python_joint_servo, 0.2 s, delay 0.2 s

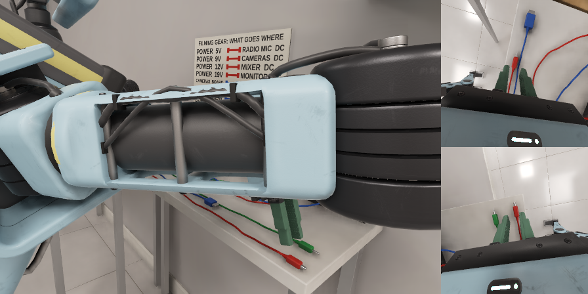R joints 143 68 -115 129 -96 101 -33, 399 -381 50, 1 -36 -93, -100 -3 0, 22. L joints 144 65 -117 128 -95 100 -29, 402 372 49, 1 37 -93, 100 1 1, 23. Torso joints 380. Base. Camera 20 -603 309, 65 71 -25, 75 -66 5
right.servo_j([2.492, 1.185, -1.999, 2.243, -1.680, 1.755, -0.583])
right.gripper.move(0.022)
left.servo_j([2.514, 1.138, -2.035, 2.235, -1.662, 1.739, -0.515])
left.gripper.move(0.023)
torso.move(0.380)
base.move(0.000, 0.000, 0.000)

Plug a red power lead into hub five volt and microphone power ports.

right.servo_j([2.505, 1.174, -2.073, 2.246, -1.698, 1.708, -0.527])
left.servo_j([2.487, 1.142, -2.058, 2.232, -1.704, 1.714, -0.521])
left.gripper.move(0.018)
torso.move(0.378)
